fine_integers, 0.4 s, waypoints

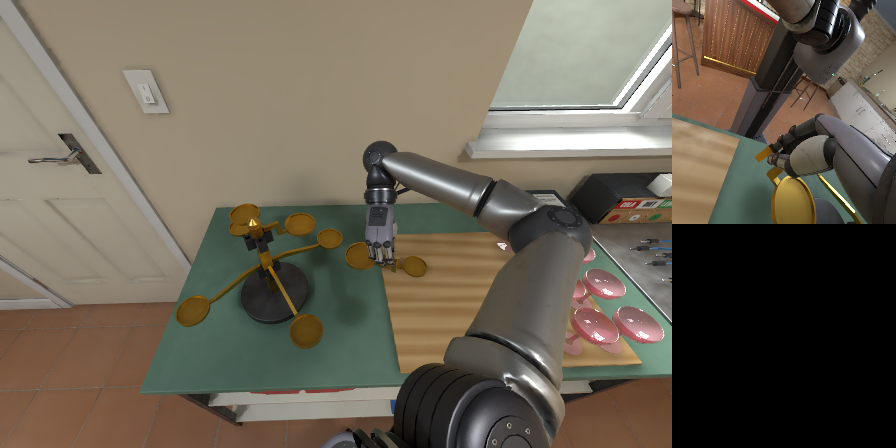R 315 -338 250, -27 -12 -96, -55 83 5, 2, tips 14 32 104, 18 48 105, 3 45 105, -10 41 102. Base. Head -37 46. Camera 115 -51 696, 56 -41 -72, -60 -80 0
31468,-33781,24965,8274,-27227,602,161,1394,3199,10438,1766,4773,10536,336,4467,10547,-1012,4093,10232,0,0,0,-6406,8022

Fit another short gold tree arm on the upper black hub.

32891,-29047,28364,15747,-23983,1445,0,875,5918,9030,1601,3016,9763,411,3667,10147,-962,3621,10019,-5,-9,0,-6276,7986
